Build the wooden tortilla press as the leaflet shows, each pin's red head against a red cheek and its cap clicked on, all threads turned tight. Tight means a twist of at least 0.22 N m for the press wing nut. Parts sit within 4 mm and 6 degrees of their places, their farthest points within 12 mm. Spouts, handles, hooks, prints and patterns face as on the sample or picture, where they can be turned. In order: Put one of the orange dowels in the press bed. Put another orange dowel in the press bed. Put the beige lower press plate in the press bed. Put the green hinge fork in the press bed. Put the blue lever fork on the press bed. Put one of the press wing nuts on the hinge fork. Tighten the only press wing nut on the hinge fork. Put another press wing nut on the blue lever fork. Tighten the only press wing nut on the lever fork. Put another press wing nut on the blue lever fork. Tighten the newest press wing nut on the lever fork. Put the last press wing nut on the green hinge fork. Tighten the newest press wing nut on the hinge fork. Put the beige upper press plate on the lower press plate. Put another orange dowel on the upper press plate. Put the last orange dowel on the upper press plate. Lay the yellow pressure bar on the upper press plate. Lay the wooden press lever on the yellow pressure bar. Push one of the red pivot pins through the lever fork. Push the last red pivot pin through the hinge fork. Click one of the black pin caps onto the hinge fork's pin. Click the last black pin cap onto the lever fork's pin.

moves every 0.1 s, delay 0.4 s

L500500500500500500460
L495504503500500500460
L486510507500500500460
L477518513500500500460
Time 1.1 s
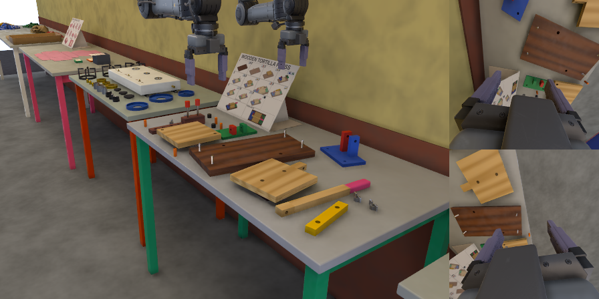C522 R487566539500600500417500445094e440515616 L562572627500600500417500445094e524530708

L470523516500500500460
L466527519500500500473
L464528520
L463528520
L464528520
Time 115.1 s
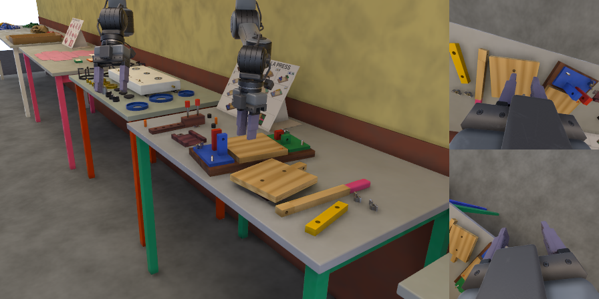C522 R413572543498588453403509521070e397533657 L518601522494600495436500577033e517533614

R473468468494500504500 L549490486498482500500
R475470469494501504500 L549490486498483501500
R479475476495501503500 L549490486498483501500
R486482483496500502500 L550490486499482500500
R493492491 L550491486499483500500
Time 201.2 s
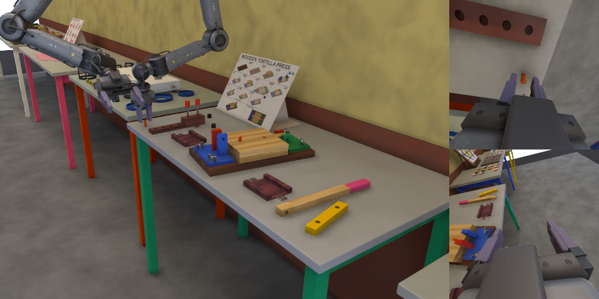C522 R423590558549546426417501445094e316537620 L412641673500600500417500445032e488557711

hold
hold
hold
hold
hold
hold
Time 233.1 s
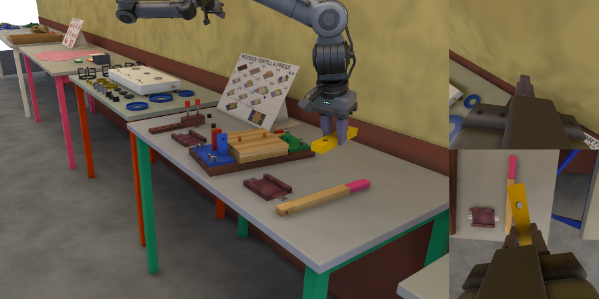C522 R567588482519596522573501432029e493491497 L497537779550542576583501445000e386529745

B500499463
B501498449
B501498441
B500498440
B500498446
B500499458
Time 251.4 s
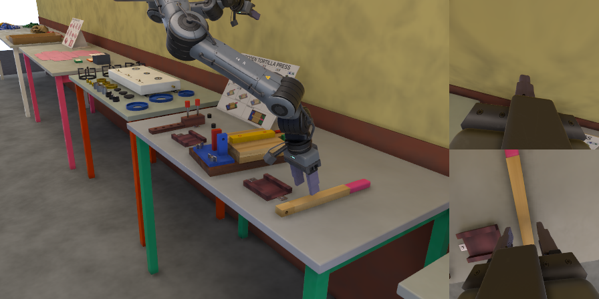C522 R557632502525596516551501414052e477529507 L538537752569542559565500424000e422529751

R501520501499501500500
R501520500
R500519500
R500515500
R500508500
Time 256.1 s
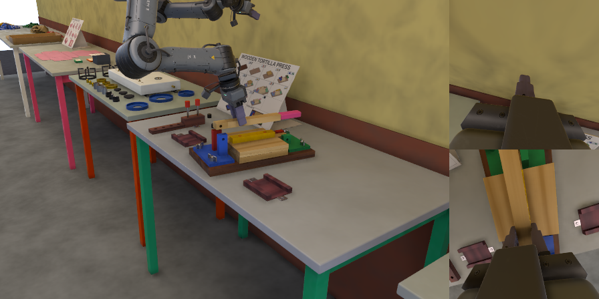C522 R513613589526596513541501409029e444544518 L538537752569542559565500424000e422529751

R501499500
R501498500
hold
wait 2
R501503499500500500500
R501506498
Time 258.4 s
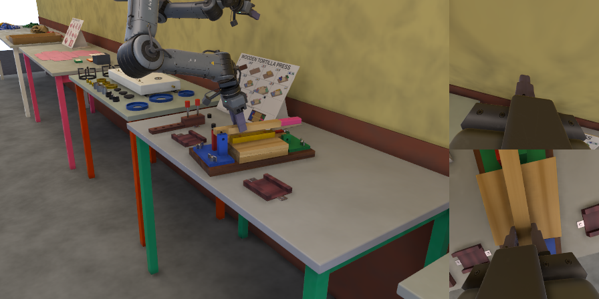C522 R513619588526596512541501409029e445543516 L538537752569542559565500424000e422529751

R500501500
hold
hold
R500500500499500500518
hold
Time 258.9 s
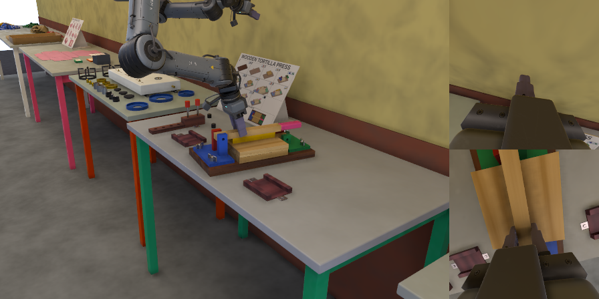C522 R514623588526596512540501409029e446543516 L538537752569542559565500424000e422529751

hold
hold
hold
hold
hold
hold
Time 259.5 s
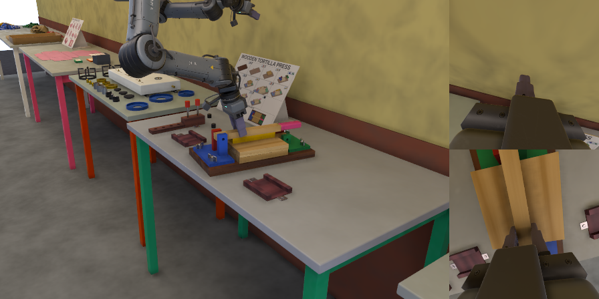C522 R514623588526596512541500409029e447543516 L538537752569542559565500424000e422529751

R500496500
R500489500
R500483500
R500480500e496503504
R500480501e496505506
R500483501e495505508
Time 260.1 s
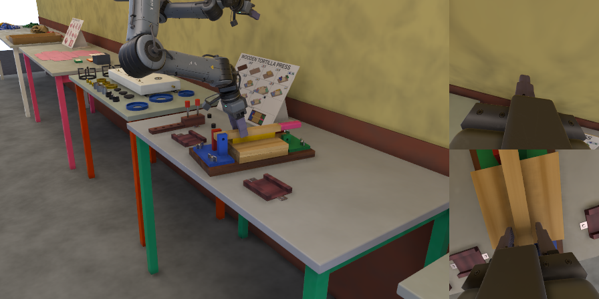C522 R514622588526596511541500409047e446543516 L538537752569542559565500424000e422529751

R500489500e496504507
Re498502504
hold
hold
hold
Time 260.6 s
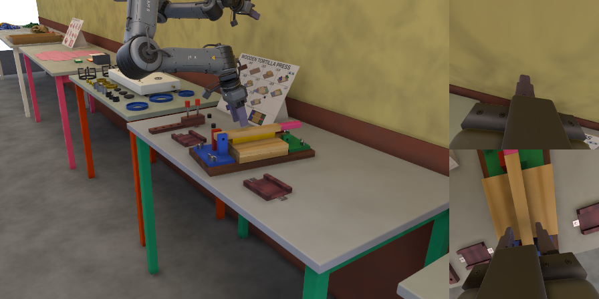C522 R514612588526596511541500409047e444545518 L538537752569542559565500424000e422529751

hold
R499500500
hold
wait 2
B498503503
B493510510
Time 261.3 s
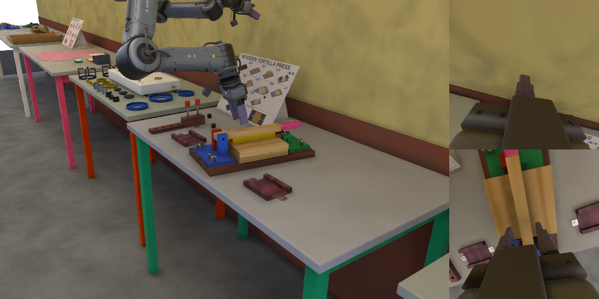C522 R514611588526596511541500409047e443545519 L538537752569542559565500424000e422529751

B485520519
B477531528
B470539536
B466544542
B463547544
B463547545
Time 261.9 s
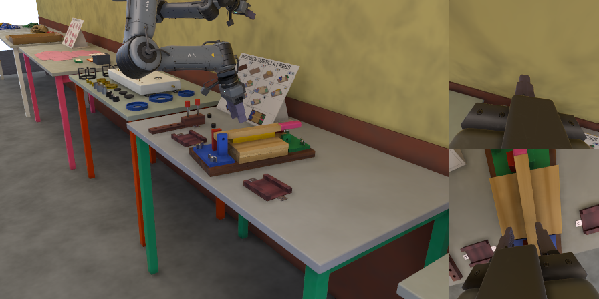C522 R511611594526596512543500410047e442545523 L531537759567542561567500426000e414529754

B465545543
B469540538
B474533532
B481525524
B489515514
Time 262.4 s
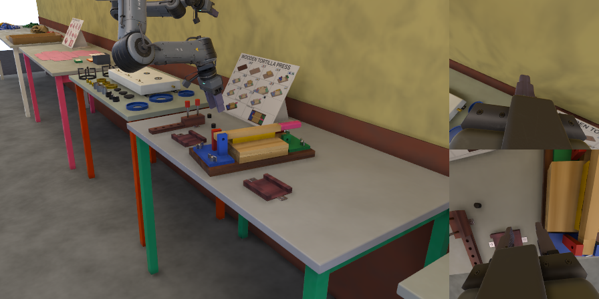C522 R490611627523596516557500418047e434545546 L483537793557542571578501437000e369529769

L502500500
hold
hold
hold
hold
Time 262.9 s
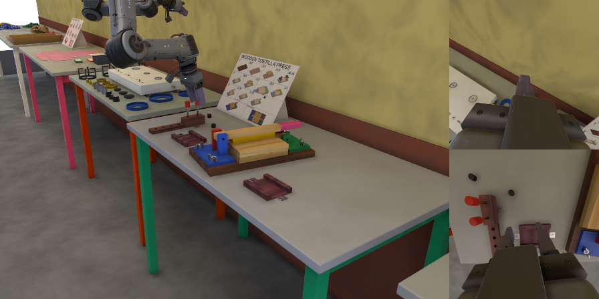C522 R472611648521596519566500425047e426545561 L447537812549542576584501446000e337529776

hold
R495500508504496496491
R489500515508493492500
R487499515509492491500
R486498517511491490500
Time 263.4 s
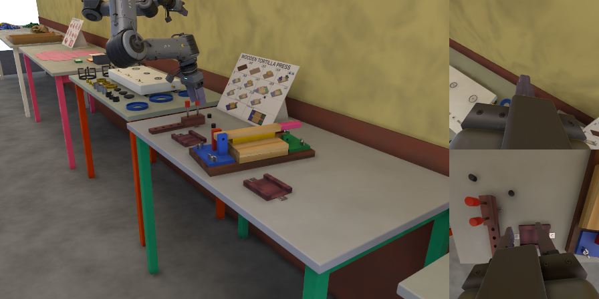C522 R473611647521596519566500425047e426545560 L448537812549542577584500446000e338529776

R485499519512490490500
R485499518512490490500
R485498518512490490500
R484498519513490491500
R484499519513491492500
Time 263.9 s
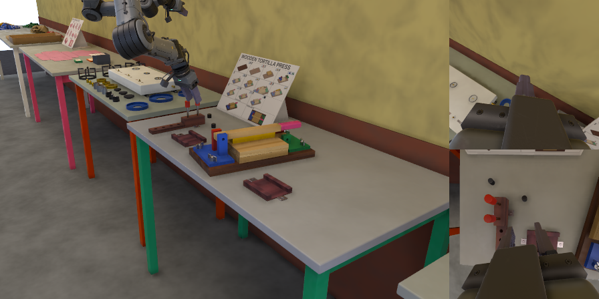C522 R467611655530589534574501433038e434536551 L448537812549542577584500446000e337529776

R484500518513491493500
R487506515510492494500
R492513509507495496500
R496511505
R499504501
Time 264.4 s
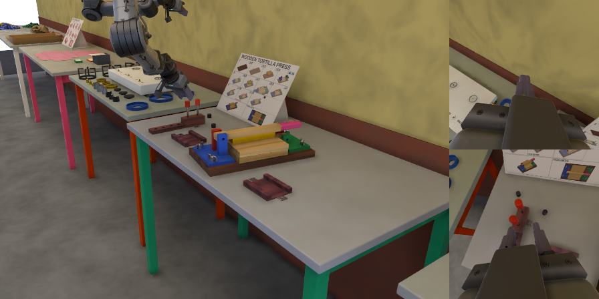C522 R459610665535572560586500448038e431536550 L448537812549542577584500446000e337529776

hold
hold
hold
hold
hold
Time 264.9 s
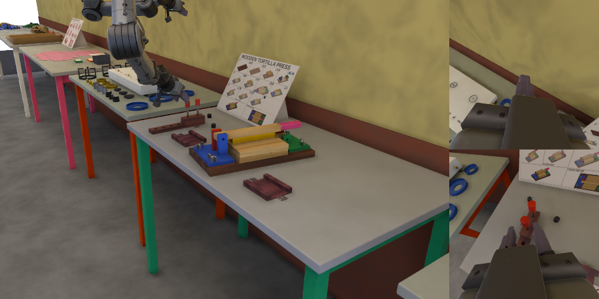C522 R455614670534563570590500456038e428538552 L448537812549542577584500446000e337529776

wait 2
R504505505
R507509510501500499500
R508511514
R507512513
R506511512
R505509510
R503505505
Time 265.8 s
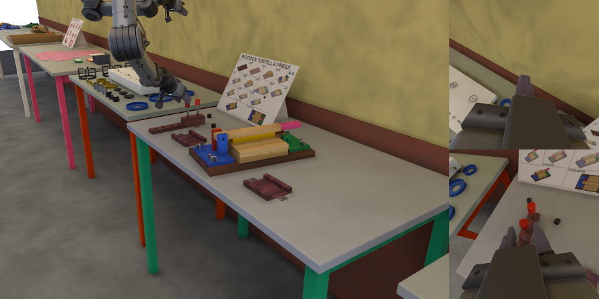C522 R457617673535562570590500456038e428540554 L448537812549542577584500446000e337529776

hold
R500500499
R500500500500500500462
hold
hold
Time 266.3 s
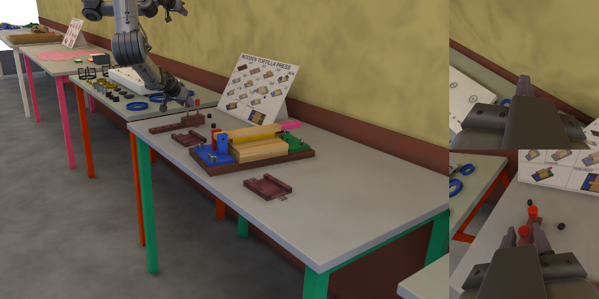C522 R459621678535562571590500456038e429545560 L448537812549542577584500446000e337529776

hold
hold
hold
hold
hold
R499489500e505496495
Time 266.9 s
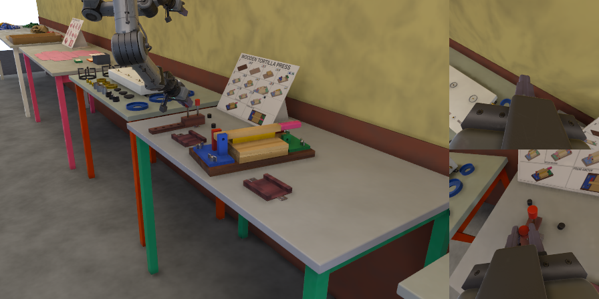C522 R459621678535562570590500456021e429545560 L448537812549542577584500446000e337529776

R499476500
R500469500499500501500
R500466499
R500459499
R501455497499500500500
R503464490493500501500
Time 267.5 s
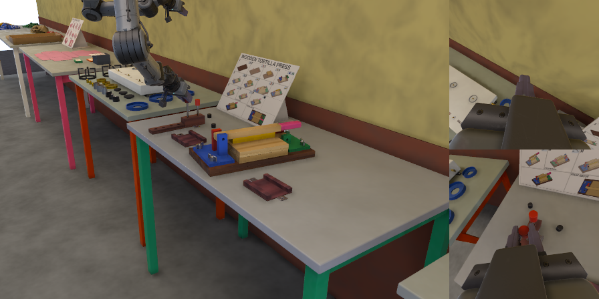C522 R459614677535562570590500456021e430543558 L448537812549542577584500446000e337529776

R506477482487500501500
R508490477484501501500
R508501474483501501500
R508507473482500500500
R508509473482499499500
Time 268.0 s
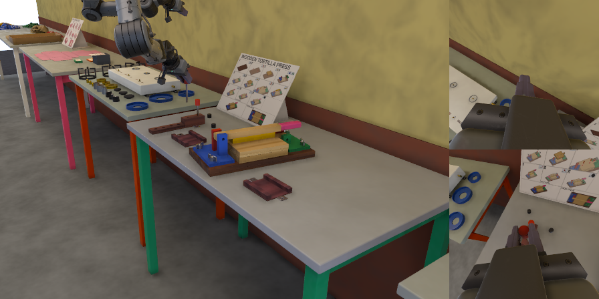C522 R460594674533568565590498456021e434537551 L448537812549542577584500446000e337529776

R509509473482499499500e509497501
R509508473481499499500
R508508473481498498500
R507508474482497497500
R508507474483497497500
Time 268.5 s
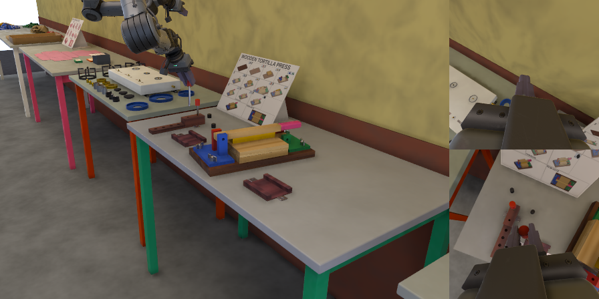C522 R464595659534586539590483459021e440533549 L448537812549542577584500446000e337529776

R509507474483497496500
R507507474482497496500
R510505474482496495500
R508506475483495496500
R509505475483495495500
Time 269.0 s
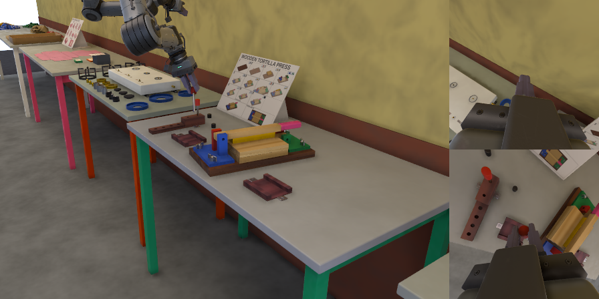C522 R469600644537592509590467472021e440534550 L448537812549542577584500446000e337529776

R509505476484495495500
R509505476484494494500
R509507476484494494500
R509509477484494495500
R508513477484493495500
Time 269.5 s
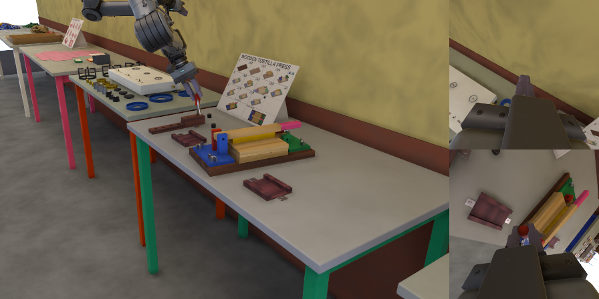C522 R474603630546587483587452494021e449532553 L448537812549542577584500446000e337529776

R507517478485493494500
R507526482488494495500
R506533486490495497500
R503531492494497498500
R501524497498499499500
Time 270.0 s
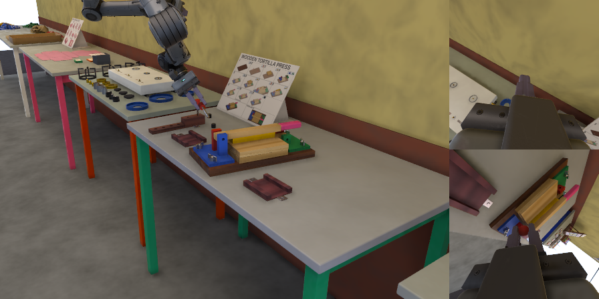C522 R479608617559573465581444521021e459530557 L448537812549542577584500446000e337529776

R500513499
hold
hold
hold
R501501499500499500500
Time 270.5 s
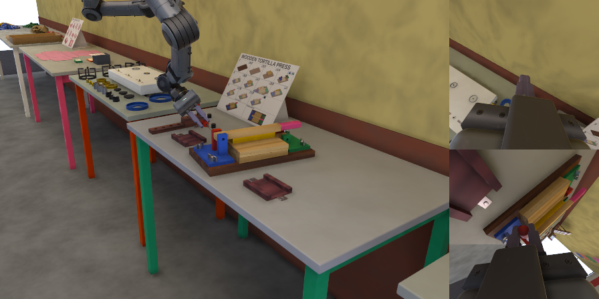C522 R481623611565564460576443533021e466533568 L448537812549542577584501446000e338529776

R502501497
R502500496500499500500
R501500496
R501500497
R502500496
R502500495
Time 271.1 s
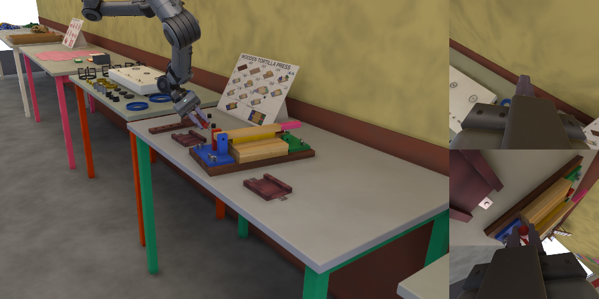C522 R482624611566565461576444533021e467532569 L448537812549542577584500446000e337529776

R502500495
R501500497
hold
hold
hold
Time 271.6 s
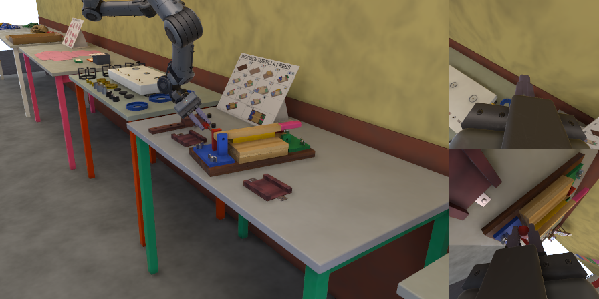C522 R482624609566565461575444534021e468531569 L448537812549542577584500446000e337529776

R502500496
R504500492
R504500490
R504500490
R505500488
R506500486
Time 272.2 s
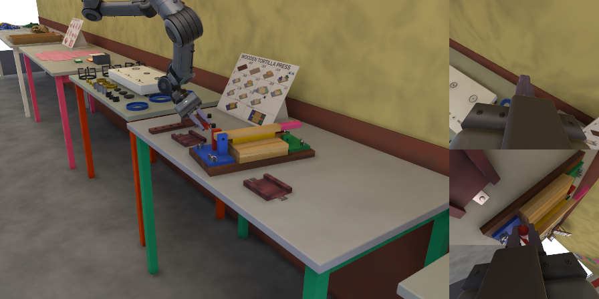C522 R483624607566565461575444534021e469530568 L448537812549542577584500446000e337529776

R507500485
R507500484
R507500484
R507500486
R505500488
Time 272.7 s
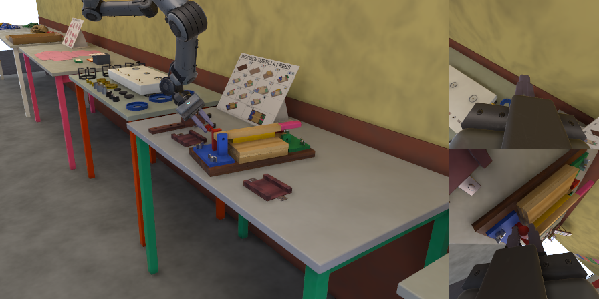C522 R486624601566565461575444534021e472525567 L448537812549542577584500446000e337529776

R504500490
R503500493
R502500495
hold
hold
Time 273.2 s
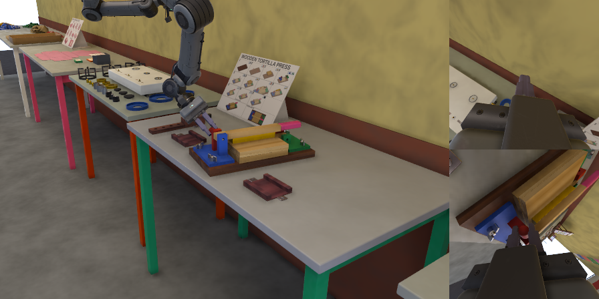C522 R490624593566565461575444534021e477520566 L448537812549542577584500446000e337529776

hold
hold
R500500500500500500510
hold
hold
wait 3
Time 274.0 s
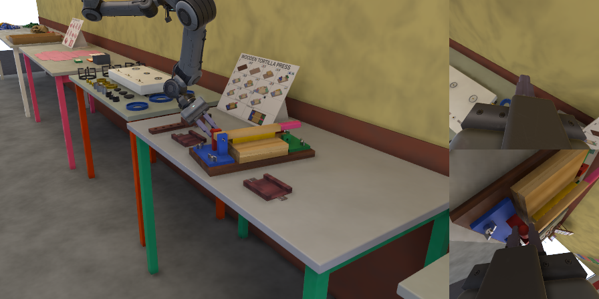C522 R491624590566565461575444534021e478518567 L448537812549542577584500446000e337529776

R499499501
R492493505
R486486508
R486477507
R490470506501500501507
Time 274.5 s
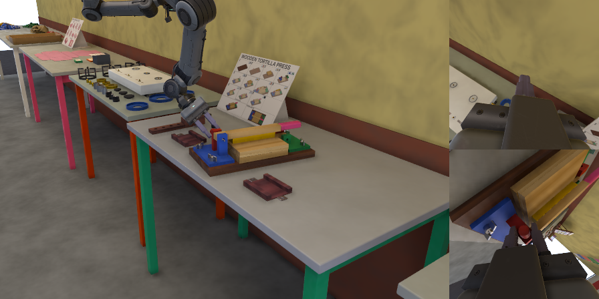C522 R490624590566565461575444534031e478518567 L448537812549542577584500446000e337529776

R494470510504502502500
R495475517508505503500
R493487523512507504500
R492498526514507505500
R493502529515507506500
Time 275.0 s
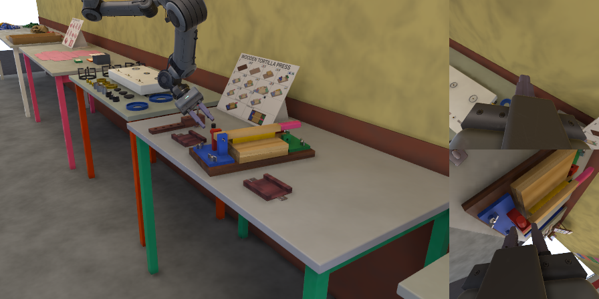C522 R485614594565566462576444533031e472517557 L448537812549542577584500446000e337529776

R493503530516506506500
R492503529516506506500
R493502530516506505500
R492503530516505505500
R494502530516505505500
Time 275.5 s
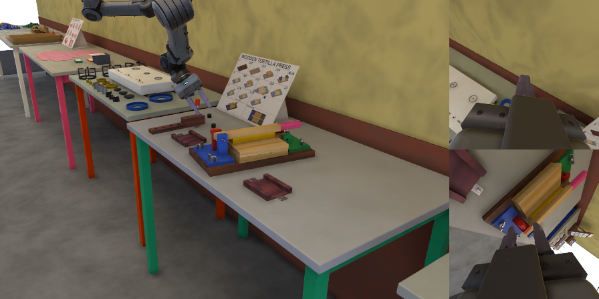C522 R481608607554579470584447511038e463517548 L448537812549542577584500446000e337529776

R493501530516505505500
R492502530516504505500
R493501531517504504500
R493501532517504504500
R493501531517503504500
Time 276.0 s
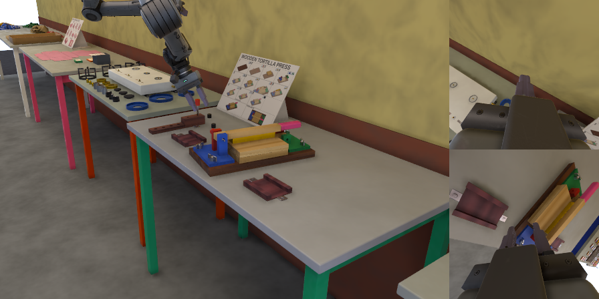C522 R477609623543590491589456486038e455522547 L448537812549542577584500446000e337529776

R493501532517502503500e502502503
R494500532517502502500
R493500532517502502500
R492500532518501502500
R493499532518501501500
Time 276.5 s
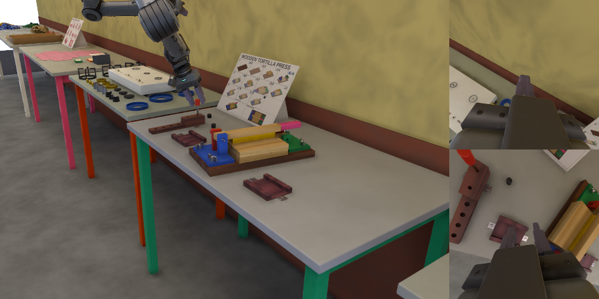C522 R473610641535592517590472467038e454524548 L448537812549542577584500446000e337529776

R493499532518501500500
R493499533518500500500
R493500533517499499500
R494502531516500499500
R495509522512500499500
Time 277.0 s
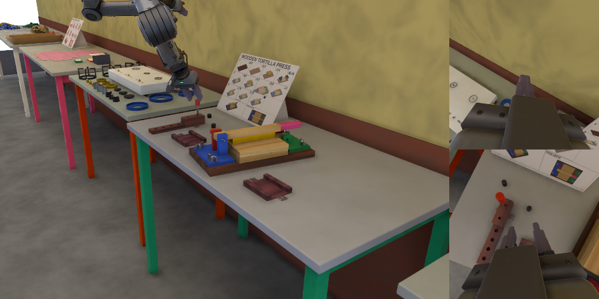C522 R469610658533583546590487457038e451528550 L448537812549542577584500446000e337529776

R497514512507499499500
R499510505
R500503501501500500500
hold
hold
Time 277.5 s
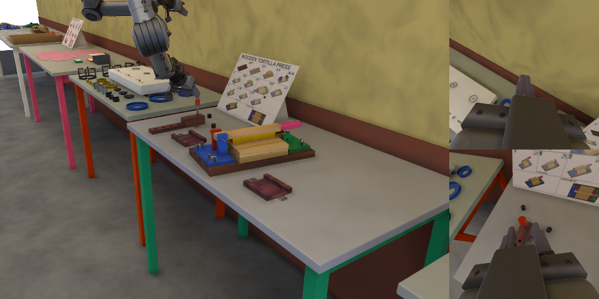C522 R466612675534565568590500456038e445537557 L448537812549542577584500446000e337529776

hold
hold
hold
L501500500
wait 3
R503505505
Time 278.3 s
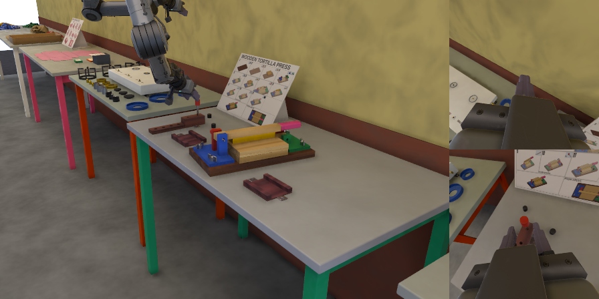C522 R465614676534563570590501456038e444539558 L448537812549542577584500446000e337529776

R506510511500501499500
R507511515
R506512514
R506511511 L500500499
R505509510
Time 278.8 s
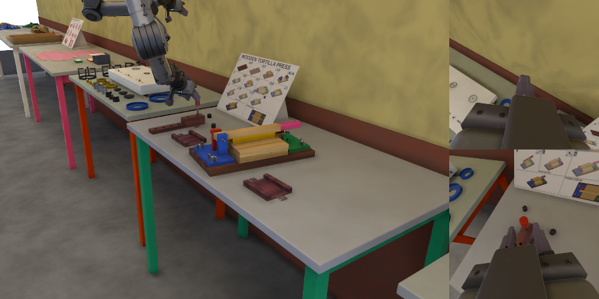C522 R466616678534563570590500456038e444539559 L448537811549542577584500446000e338529776

R503505506
hold
hold
R500500499500500500462
R500500500
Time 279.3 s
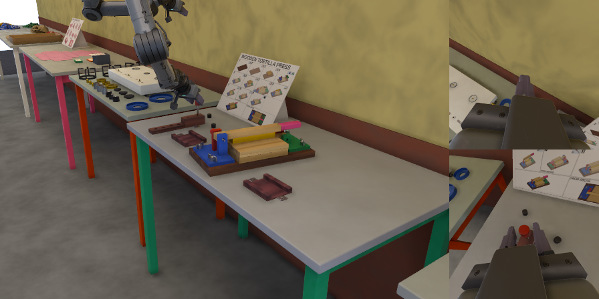C522 R469621685535562570589500455038e444545567 L448537811549542577584500446000e338529776

hold
hold
hold
hold
hold
hold
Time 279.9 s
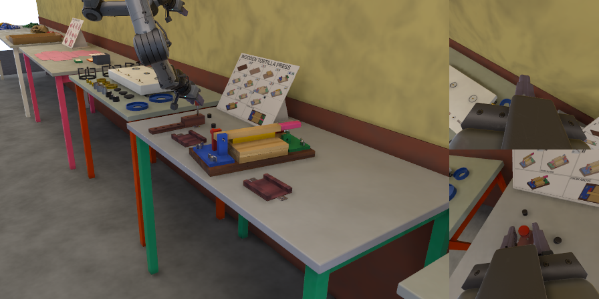C522 R469622685535562570589500455028e444545567 L448537811549542577584500446000e338529776

R500489500e506496496
R500477499
R500471499
R500468500500499501500
R500461500
R503455499500501500500
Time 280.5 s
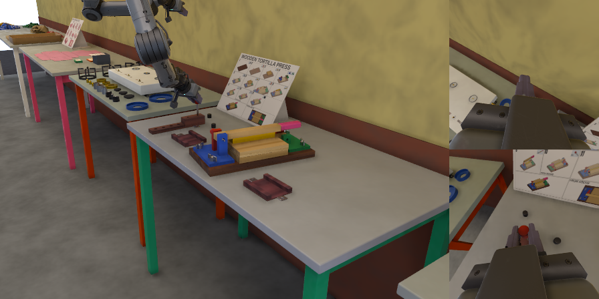C522 R469618685535562570589500455021e445544566 L448537811549542577584500446000e338529776

R511455498499503500500
R522458496499506501500
R535468493498511502500e517488497
R544479490497514502500
R549483489497515502500
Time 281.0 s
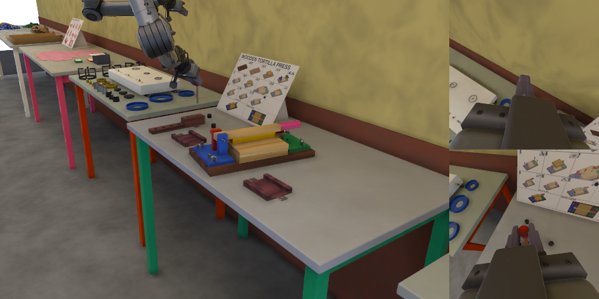C522 R470597684535563569589500455021e449538560 L448537811549542577584500446000e338529776

R550484488496516503500
R550485488496516503500
R549486489497515503500
R549486488497515503500
R549485488497516504500
